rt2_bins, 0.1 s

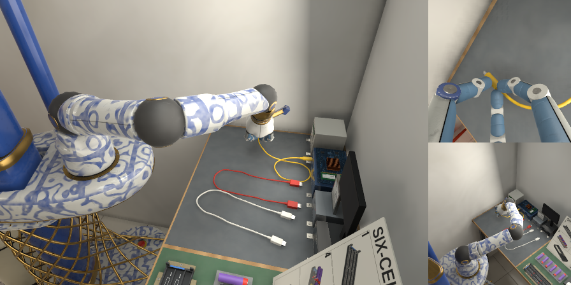R 583 112 50, 9 47 -88, -16 -86 -48, 9, tips 0 -21 147, 8 0 143, -7 0 142. Base. Camera 392 -667 651, 4 79 -62, 100 -8 -4

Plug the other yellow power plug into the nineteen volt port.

0 131 127 128 128 129 114 244 128 128 128 128 128 128 128 128 128 128 128 128
